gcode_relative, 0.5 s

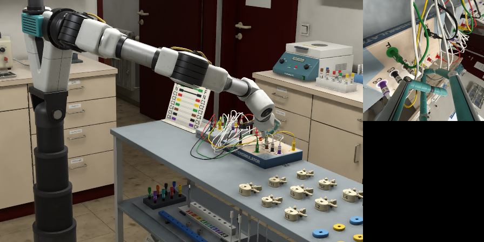R 734 -382 86, 64 46 -62, 51 35 79, 33, tips 0 53 154, 7 3 198, -7 4 198. Base. Camera -838 -1829 763, 60 75 -28, 79 -62 2

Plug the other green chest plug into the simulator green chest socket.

G91 G1 X-1.8 Y-0.7 Z-7.6 A0.0 B0.0 C0.0 S19.6
